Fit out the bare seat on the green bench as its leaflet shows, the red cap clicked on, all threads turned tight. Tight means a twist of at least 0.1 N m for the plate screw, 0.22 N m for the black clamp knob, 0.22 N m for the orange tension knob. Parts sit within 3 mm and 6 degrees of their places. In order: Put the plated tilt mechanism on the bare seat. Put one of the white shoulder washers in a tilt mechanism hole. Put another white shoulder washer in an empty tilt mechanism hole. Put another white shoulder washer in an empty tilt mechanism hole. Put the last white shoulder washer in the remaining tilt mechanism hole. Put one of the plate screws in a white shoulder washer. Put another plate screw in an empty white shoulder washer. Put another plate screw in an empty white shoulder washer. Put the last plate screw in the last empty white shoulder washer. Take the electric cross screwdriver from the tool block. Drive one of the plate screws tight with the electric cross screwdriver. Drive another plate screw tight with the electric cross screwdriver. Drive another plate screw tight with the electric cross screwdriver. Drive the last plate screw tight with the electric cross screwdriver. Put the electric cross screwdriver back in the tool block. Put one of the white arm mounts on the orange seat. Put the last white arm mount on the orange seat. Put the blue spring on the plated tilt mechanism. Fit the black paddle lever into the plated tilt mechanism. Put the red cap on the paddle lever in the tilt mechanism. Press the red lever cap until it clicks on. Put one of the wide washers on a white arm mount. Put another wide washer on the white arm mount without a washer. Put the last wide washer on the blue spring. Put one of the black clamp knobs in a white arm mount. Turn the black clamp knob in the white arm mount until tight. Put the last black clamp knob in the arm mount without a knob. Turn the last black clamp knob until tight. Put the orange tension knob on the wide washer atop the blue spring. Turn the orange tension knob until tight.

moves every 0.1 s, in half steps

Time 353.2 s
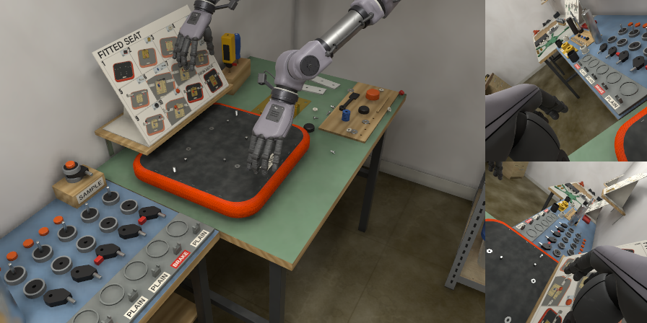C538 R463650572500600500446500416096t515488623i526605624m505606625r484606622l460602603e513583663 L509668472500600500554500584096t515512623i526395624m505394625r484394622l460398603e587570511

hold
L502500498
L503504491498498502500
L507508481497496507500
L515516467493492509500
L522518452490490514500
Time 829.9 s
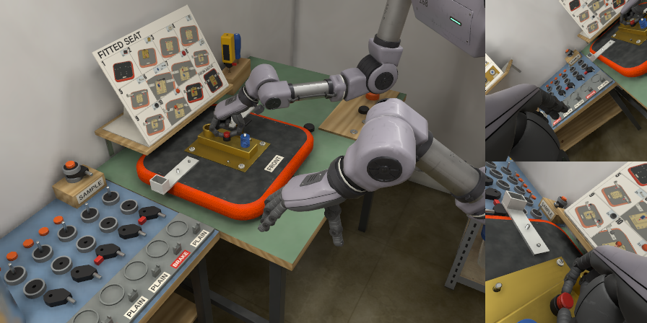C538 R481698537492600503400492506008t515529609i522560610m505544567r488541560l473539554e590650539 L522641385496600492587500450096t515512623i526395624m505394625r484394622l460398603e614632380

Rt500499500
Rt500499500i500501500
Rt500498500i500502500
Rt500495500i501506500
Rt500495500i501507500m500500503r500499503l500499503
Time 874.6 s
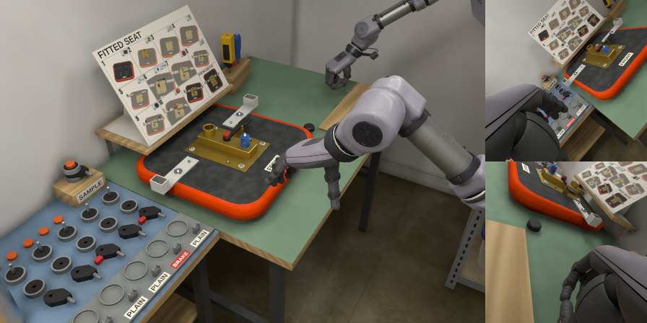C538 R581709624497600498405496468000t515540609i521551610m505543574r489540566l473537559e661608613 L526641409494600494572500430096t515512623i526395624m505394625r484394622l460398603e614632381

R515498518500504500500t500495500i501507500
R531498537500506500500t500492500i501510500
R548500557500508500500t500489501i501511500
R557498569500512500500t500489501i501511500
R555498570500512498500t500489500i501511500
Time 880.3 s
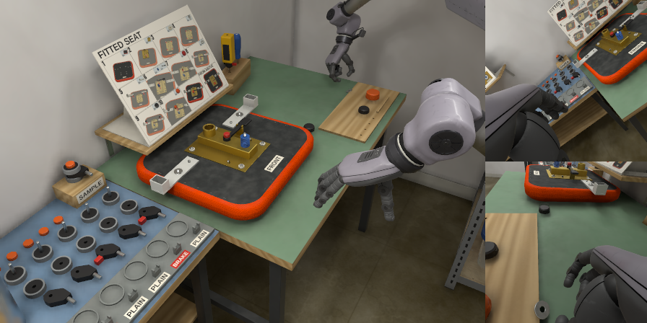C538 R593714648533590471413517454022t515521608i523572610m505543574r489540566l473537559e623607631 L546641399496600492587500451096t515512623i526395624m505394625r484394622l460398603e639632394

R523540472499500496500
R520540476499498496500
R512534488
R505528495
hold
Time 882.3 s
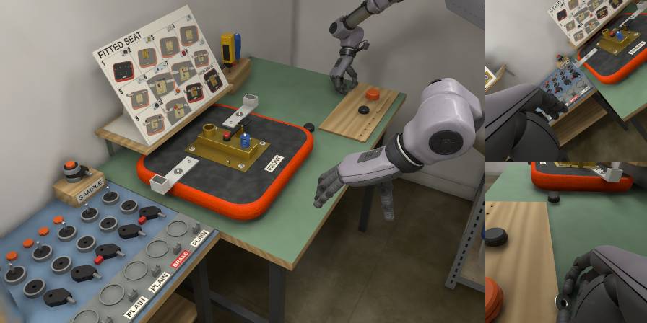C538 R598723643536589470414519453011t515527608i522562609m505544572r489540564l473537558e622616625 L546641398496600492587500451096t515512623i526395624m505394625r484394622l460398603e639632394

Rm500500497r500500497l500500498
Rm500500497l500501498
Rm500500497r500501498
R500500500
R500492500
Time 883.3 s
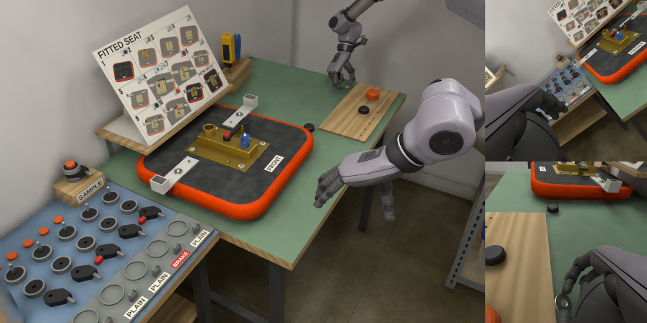C538 R592716637535590472414519453010t515527608i522562610m505543568r489541561l473538556e628605632 L546641399496600493587500451096t515512623i526395624m505394625r484394622l460398603e639632394

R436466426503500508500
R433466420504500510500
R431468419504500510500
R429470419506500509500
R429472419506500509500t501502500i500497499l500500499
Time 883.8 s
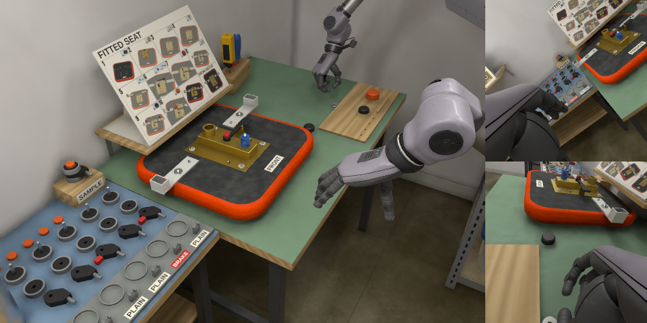C538 R573707617528593477413515453007t515529607i522559609m505543568r489541561l473538556e624591638 L546641398496600492587500451096t515512623i526395624m505394625r484394622l460398603e639632394

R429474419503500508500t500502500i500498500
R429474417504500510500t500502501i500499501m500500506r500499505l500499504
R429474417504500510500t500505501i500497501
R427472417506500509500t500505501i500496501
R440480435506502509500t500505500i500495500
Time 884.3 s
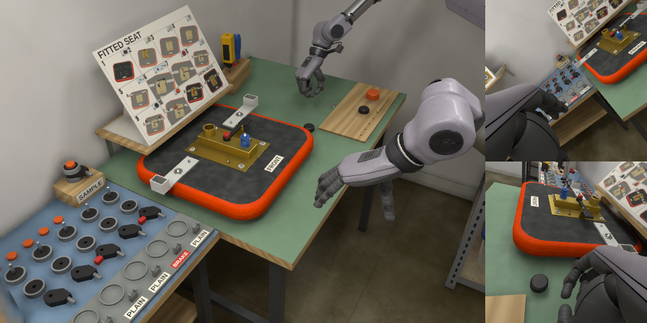C538 R554700595521596481412510453000t516534609i521554610m505543574r489540566l473537559e628602633 L546641398496600492587500451096t515512623i526395624m505394625r484394622l460398603e639632394

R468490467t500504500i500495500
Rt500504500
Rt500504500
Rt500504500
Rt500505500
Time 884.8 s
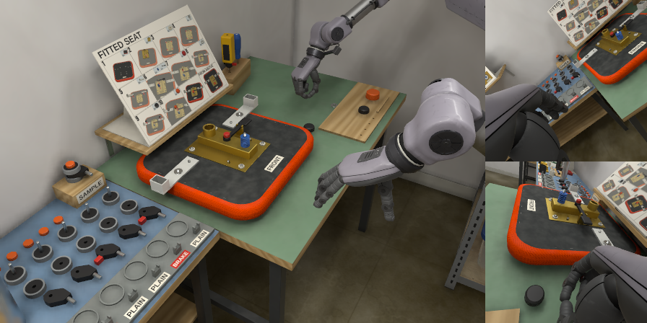C538 R552699593519596482412509454000t515539609i521551610m505543574r489540566l473537559e630607631 L546641398496600492587500451096t515512623i526395624m505394625r484394622l460398603e639632394

R503500506t500499500i500504500
R514502522500500498500t500495499i501507499
R527508540497500496500t500490500i501510499
R543512562495500495500t500489501i501511500
R553514574495500493500t500489501i501511501
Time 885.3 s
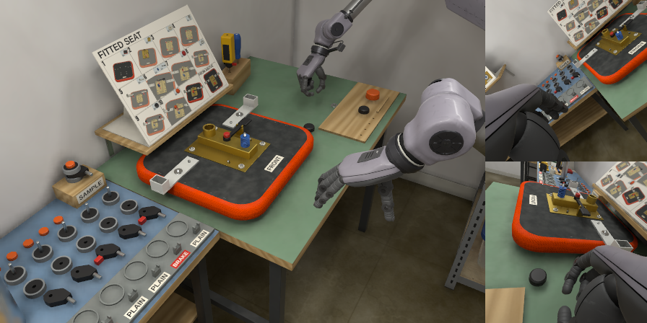C538 R559701603522595480412510454008t515530609i522563609m505543574r489540566l473537559e626597635 L546641398496600492587500451096t515512623i526395624m505394625r484394622l460398603e639632394

R557514582496500490500t500489499i501511500
R554514578496500490500
R554514580494500491500
R554514580492500491500i500501500
R559516583494500491500
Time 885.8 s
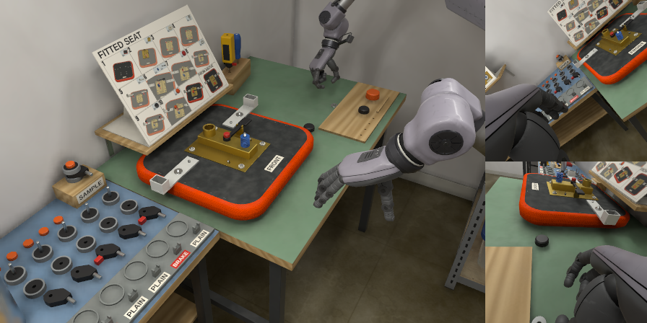C538 R574705624529593475413515454022t515521608i523572609m505543574r489540566l473537559e620588639 L546641398496600492587500451096t515512623i526395624m505394625r484394622l460398603e639632394

R559518583495500493500
R559520581495500493500
R554520576494500491500
R548520567497500492500
R540520554499500494500
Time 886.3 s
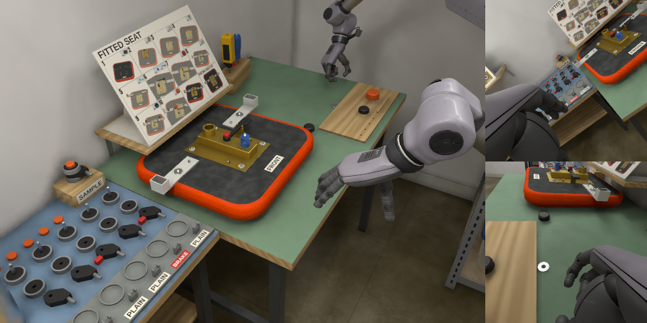C538 R589710644534589471414518453022t515521608i523572609m505543574r489540566l473537559e624600635 L546641398496600492587500451096t515512623i526395624m505394625r484394622l460398603e639632394

R527518538499500494500
R516514522
R508508509500500498500
R505504505
hold
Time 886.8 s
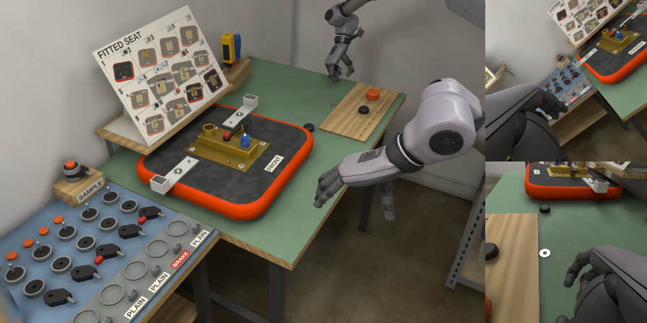C538 R593713649536588470414519453022t515521608i523572609m505543574r489540566l473537559e622607631 L546641398496600492587500451096t515512623i526395624m505394625r484394622l460398603e639632394

hold
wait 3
R500500502
hold
hold
R500498502
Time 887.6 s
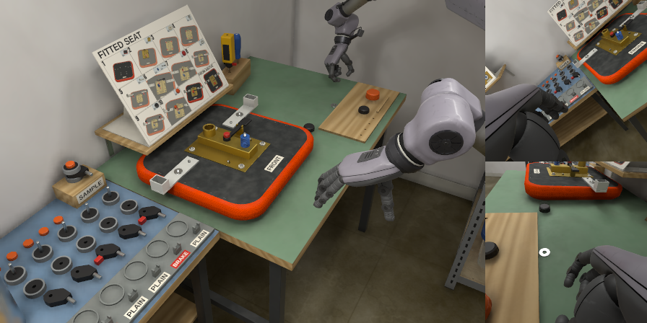C538 R593713649536588471414520453022t515521608i523572609m505543574r489540566l473537559e622607631 L546641398496600492587500451096t515512623i526395624m505394625r484394622l460398603e639632394

R502484514
R505464528
R508442545
R510430555
R510434555
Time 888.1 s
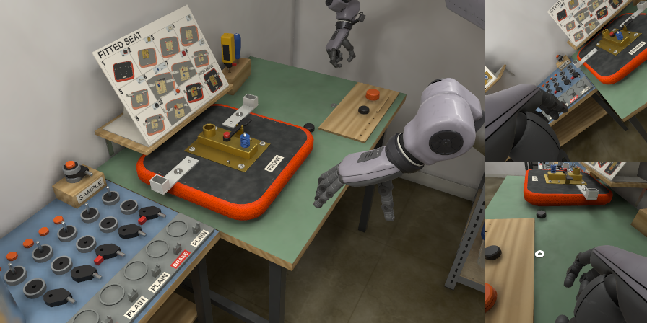C538 R594700659536589471414520453022t515521608i523572609m505543574r489540566l473537559e620599635 L546641399496600493587500451096t515512623i526395624m505394625r484394622l460398603e639632394

R508442547
R508460533
R506474523
R502488512
hold
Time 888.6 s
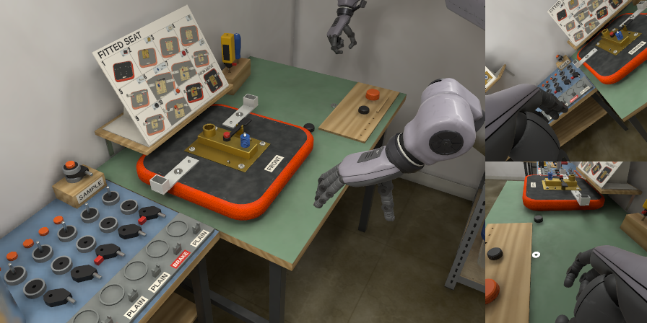C538 R596692667536589471414520453022t515521608i523572609m505543574r489540566l473537559e617595636 L546641398496600492587500451096t515512623i526395624m505394625r484394622l460398603e639632394

hold
hold
hold
R485500484500498502500
R470504465503496504500
R454506443503494504500
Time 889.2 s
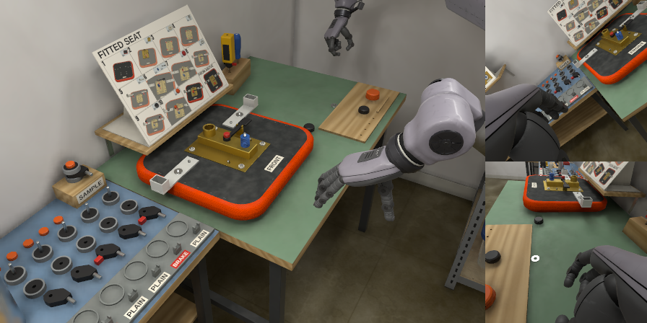C538 R592692662536589472415519452022t515521608i523572609m505543574r489540566l473537559e618591638 L546641399496600492587500451096t515512623i526395624m505394625r484394622l460398603e639632394

R443508429503492506500
R437508420503490508500
R437510416504490510500
R439510417504490510500
R439512417506488511500
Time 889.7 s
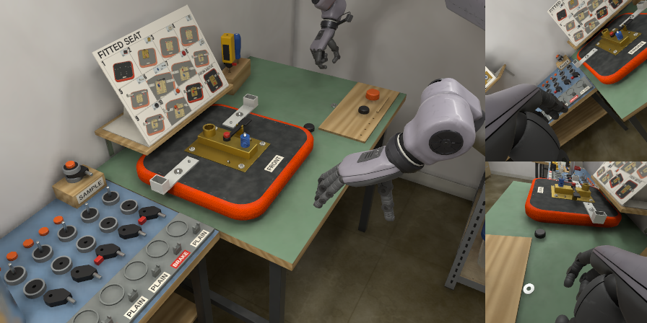C538 R575695640532592479418515444022t515521608i523572609m505543574r489540566l473537559e612581640 L546641398496600492587500451096t515512623i526395624m505394625r484394622l460398603e639632394

R441514419506486511500
R443516415504484513500
R448520414505482515500
R455524416507480519500
R473528426508478523500
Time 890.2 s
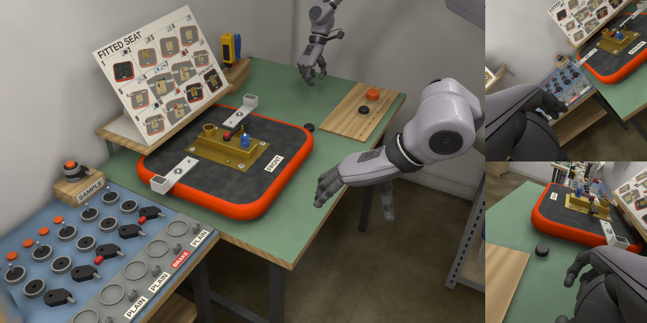C538 R561701618521597489427508432022t515521608i523572609m505543574r489540566l473537559e616588639 L546641398496600492587500451096t515512623i526395624m505394625r484394622l460398603e639632394

R501530447506476525500
R535534482506476525500
R561534510506476523500
R570532527503480520500
R564526531503486516500
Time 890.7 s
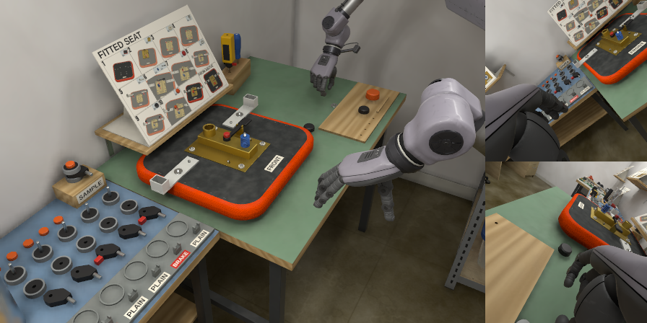C538 R572709617502600496442498419022t515521608i523572609m505543574r489540566l473537559e624593637 L546641398496600492587500451096t515512623i526395624m505394625r484394622l460398603e639632394

R545518525501492508500
R527512516499496504500
R514508508498498502500
R507504505
hold
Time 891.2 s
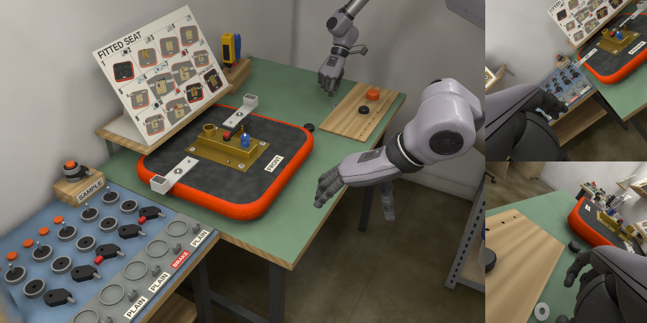C538 R577712620499600496444496417022t515521608i523572609m505543574r489540566l473537559e627594637 L546641398496600492587500451096t515512623i526395624m505394625r484394622l460398603e639632394

hold
hold
R504520497
R505540495502498500500
R507550493
R505550495
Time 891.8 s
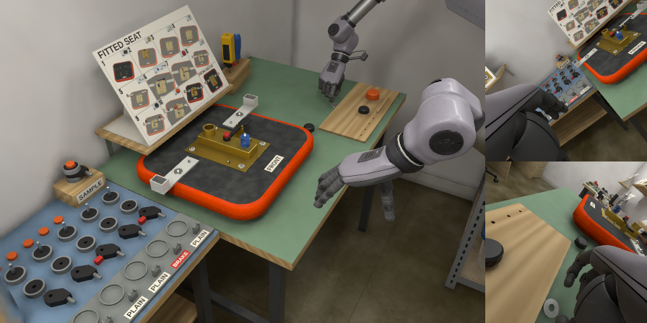C538 R578719620499600497445497416022t515521608i523572609m505543574r489540566l473537559e631603633 L546641398496600492587500451096t515512623i526395624m505394625r484394622l460398603e639632394

R504540497
R502526498
R500512500
hold
R500502500
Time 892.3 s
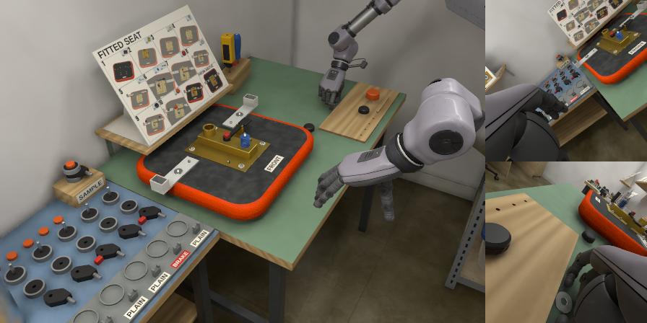C538 R579725619499600497445497416022t516521608i523572609m505543574r489540566l473537559e633611628 L546641399496600492587500451096t515512623i526395624m505394625r484394622l460398603e639632394

hold
Rt500502501i500499500
Rt500505501i500495500
hold
Ri500495500
Ri500495500
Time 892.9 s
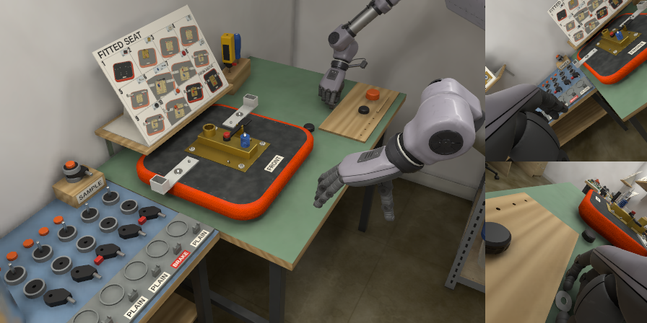C538 R579725619499600497445497416015t516525608i523566609m505543574r489540566l473537559e633610628 L546641399496600492587500451096t515512623i526395624m505394625r484394622l460398603e639632394

Ri500495500
Rt500502500i500495500
Rt500503500i500495500
Rt500504500i500495500
Rt500501500i500499499
Ri500499499m500500497r500501498l500500498
Rt500502499r500500497
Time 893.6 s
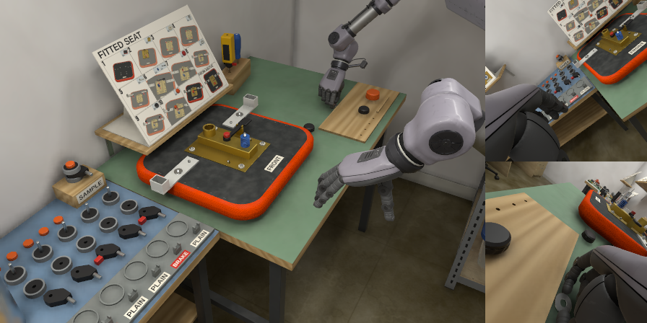C538 R579725619499600497445497416011t516526608i522562609m505544574r489540565l473537559e633610628 L546641399496600492587500451096t515512623i526395624m505394625r484394622l460398603e639632394

Ri500498499m500500497r500500497l500500497
Rt500501500m500500497r500500497
hold
Rm500500498r500501498l500501499
R502494498
R500484498
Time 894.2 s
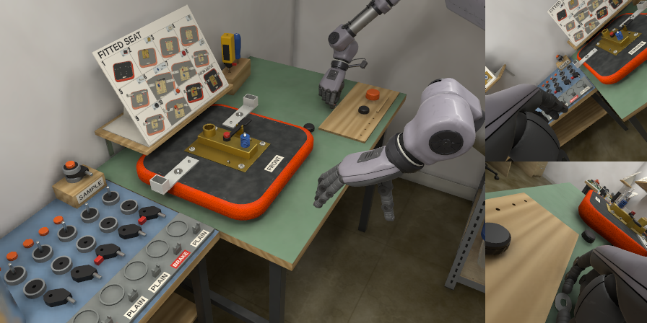C538 R579724619499600497445497416011t516527608i522562609m505544569r488541561l473538555e633610628 L546641398496600492587500451096t515512623i526395624m505394625r484394622l460398603e639632394

R493474493t500502499i500496499
R483468485
R467464463
R450462446
R437462432
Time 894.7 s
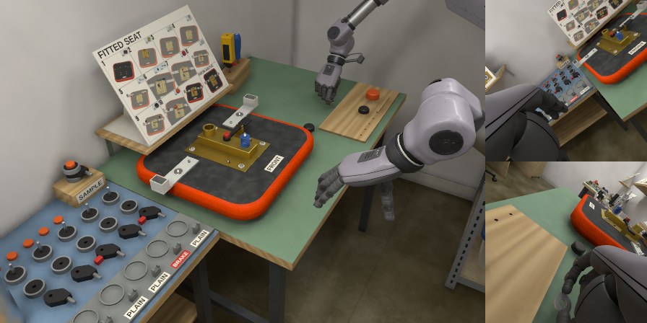C538 R572716612499600497445497416011t516527608i522561610m505544569r488541560l473538555e631603633 L546641398496600492587500451096t515512623i526395624m505394625r484394622l460398603e639632394

R432462426
R432464424
R430464423
R428466423
R430468425
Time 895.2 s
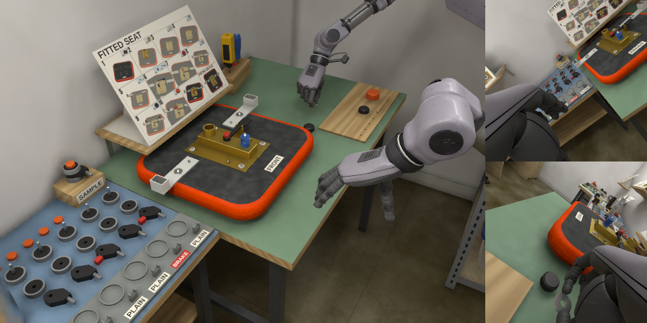C538 R553706592499600497445497416011t516527608i522561610m505544569r488541560l473538555e630612627 L546641398496600492587500451096t515512623i526395624m505394625r484394622l460398603e639632394

R428468423
R428470423
R428470423
R430470423
R429470421
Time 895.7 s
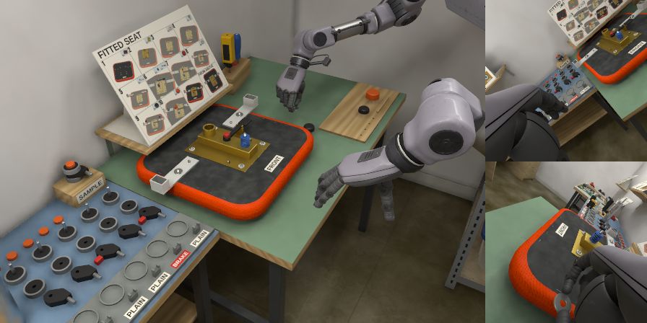C538 R534698572499600497445497417011t516527608i522561610m505544569r488541560l473538555e623632609 L546641399496600492587500451096t515512623i526395624m505394625r484394622l460398603e639632394

R430472423
R430472425
R428472425
R428474423
R430474423
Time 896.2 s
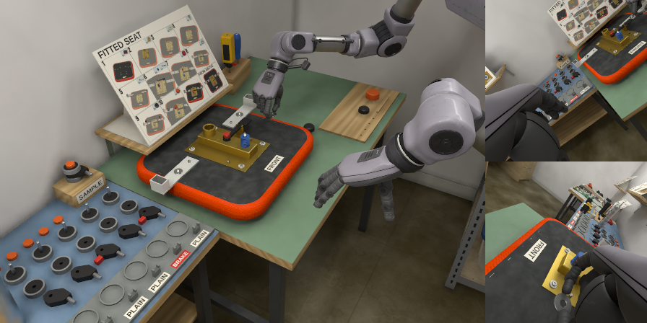C538 R514690551499600497445497417011t516527608i522561610m505544569r488541560l473538555e606645583 L546641398496600492587500451096t515512623i526395624m505394625r484394622l460398603e639632394

R430476423
R428476423
R435480430
R447486442
R463494460
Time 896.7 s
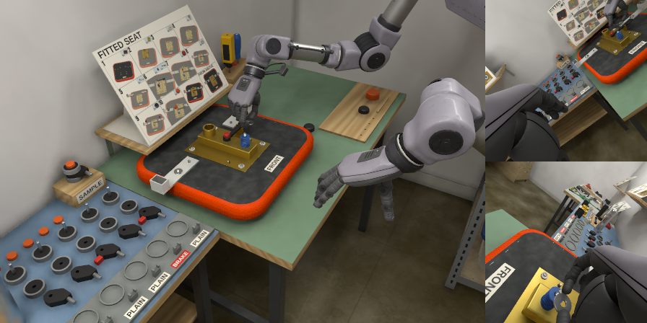C538 R497685532500600497445497416011t516527608i522561610m505544569r488541560l473538555e588643560 L546641398496600492587500451096t515512623i526395624m505394625r484394622l460398603e639632394

R477500475
R490502488
R493500495
R498500498
hold
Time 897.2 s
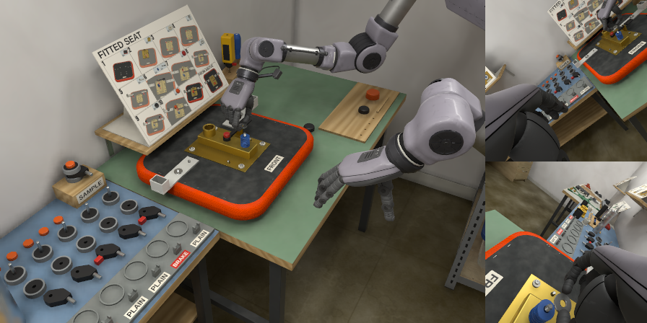C538 R493685529499600497445497416011t516527608i522561610m505544569r488541560l473538555e584642556 L546641398496600492587500451096t515512623i526395624m505394625r484394622l460398603e639632394

hold
hold
R506516497
R509530494
R507530495
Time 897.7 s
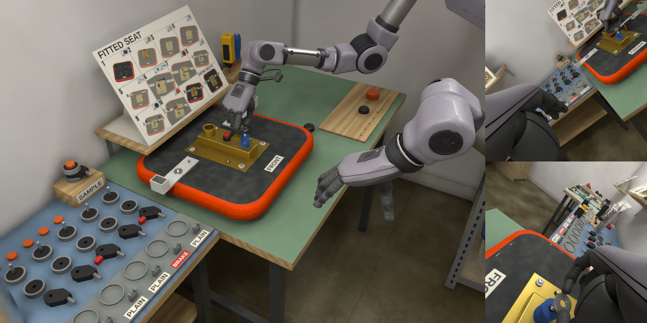C538 R494688528499600497445497417011t516527608i522561610m505544569r488541560l473538555e586642555 L546641398496600492587500451096t515512623i526395624m505394625r484394622l460398603e639632394

R502520498
R500516500
R500514500
R500508500
hold
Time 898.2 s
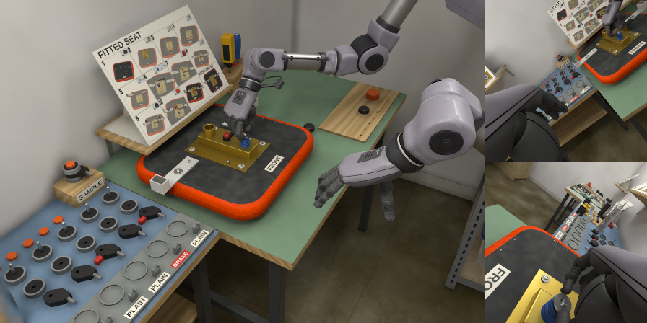C538 R495692528499600497445497416011t516527608i522561610m505544569r488541560l473538555e586643555 L546641398496600492587500451096t515512623i526395624m505394625r484394622l460398603e639632394

R500500500
hold
hold
hold
hold
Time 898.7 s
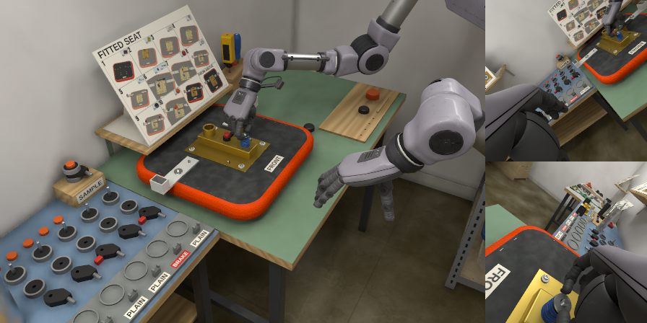C538 R495692528499600497445497416011t516527608i522561610m505544569r488541560l473538555e586643555 L546641398496600492587500451096t515512623i526395624m505394625r484394622l460398603e639632394

hold
hold
Rt501502500i500497499
Rt500501500i500499500
Rt500499500i500501500
